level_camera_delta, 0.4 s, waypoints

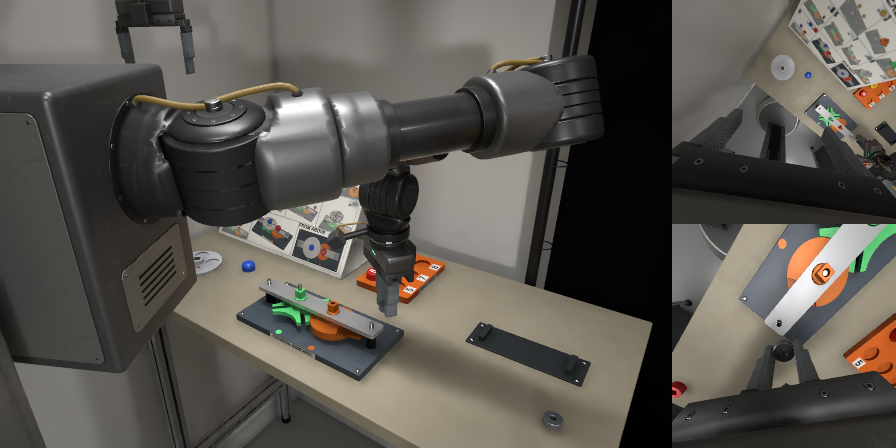R 77 487 708, 1 100 1, -29 0 96, 26. L -340 115 972, 0 100 0, 99 0 -17, 110. Base. Camera 586, -1 42 91, 100 2 0

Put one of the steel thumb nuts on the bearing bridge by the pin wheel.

R473508492499489500474 L500500500 B500500500
